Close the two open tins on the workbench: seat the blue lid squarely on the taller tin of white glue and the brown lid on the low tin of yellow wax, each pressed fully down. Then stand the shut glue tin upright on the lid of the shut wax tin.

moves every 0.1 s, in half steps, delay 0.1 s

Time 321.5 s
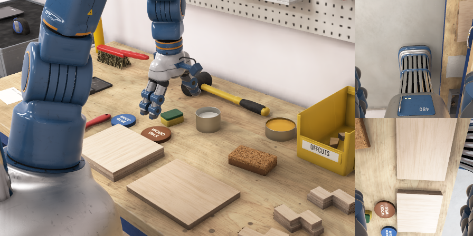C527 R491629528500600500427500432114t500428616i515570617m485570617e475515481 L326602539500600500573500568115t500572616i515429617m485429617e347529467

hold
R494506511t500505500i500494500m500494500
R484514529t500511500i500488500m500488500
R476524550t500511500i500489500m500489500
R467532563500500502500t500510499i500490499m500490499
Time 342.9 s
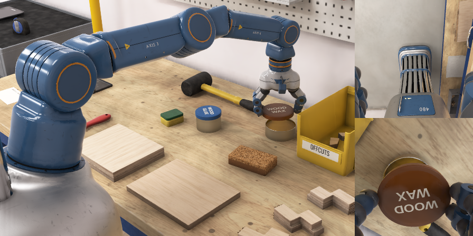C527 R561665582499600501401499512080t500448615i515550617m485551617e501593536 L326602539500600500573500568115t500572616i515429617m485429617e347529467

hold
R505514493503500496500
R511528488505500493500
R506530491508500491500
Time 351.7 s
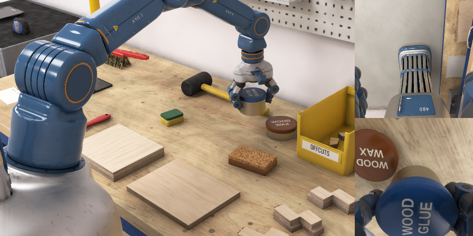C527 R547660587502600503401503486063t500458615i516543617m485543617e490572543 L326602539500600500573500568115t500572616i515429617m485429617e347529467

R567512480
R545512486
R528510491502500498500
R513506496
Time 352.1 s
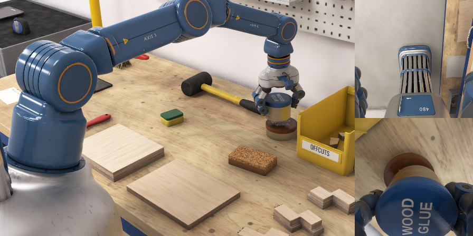C527 R562663582503600502401503486063t500458615i516543617m485543617e500587537 L327602539500600500573500568115t500572616i515429617m485429617e347529467

R504500499
hold
hold
R502508500
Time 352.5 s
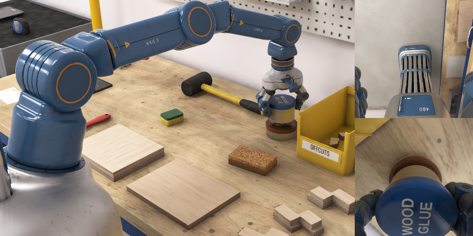C527 R563664582503600503401504486063t500458615i516543617m485543617e501589536 L326602539500600500573500568115t500572616i515429617m485429617e347529467

R502518500
R502522500i498485497
R502518500
R500514500
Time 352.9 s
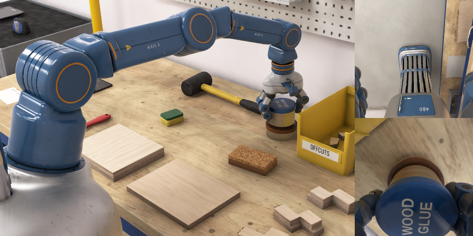C527 R564667582503600503401504486063t500458615i515543617m485543617e502594535 L326602539500600500573500568115t500572616i515429617m485429617e347529467

R500508500
hold
hold
hold
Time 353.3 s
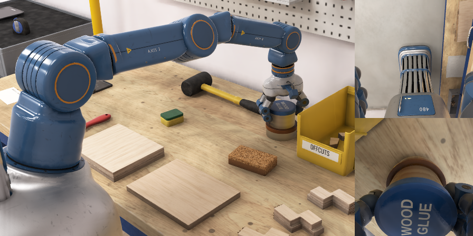C527 R564668582503600504401504486062t500457615i515543617m484542617e502596534 L326602539500600500573500568115t500572616i515429617m485429617e347529467

Rt500508499i500493499m500493499
Rt500501500i500499500m500499500
R502504500t500499500i500501500m500501500
R502502500t500499500i500502500m500502500
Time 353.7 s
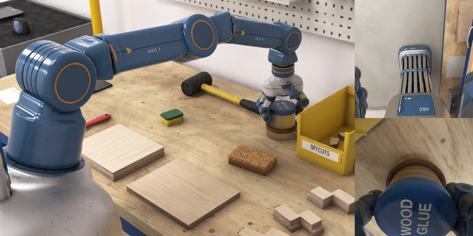C527 R564669582503600504401504486064t500456616i515543617m484543617e502596534 L326602539500600500573500568115t500572616i515429617m485429617e347529467

R500500500t500498500i500502500m500502500
R500498500t500498500i500502500m500503500
R500494500t500491500i500509500m501508500
R500488500t500486500i500513500m501513500
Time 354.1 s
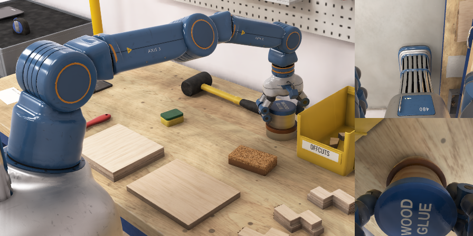C527 R564669582503600503401504486069t500454616i515545617m484545617e502596535 L326602539500600500573500568115t500572616i515429617m485429617e347529467

R500478500
R500468500i500507500
R500452500t500497500
R498436498
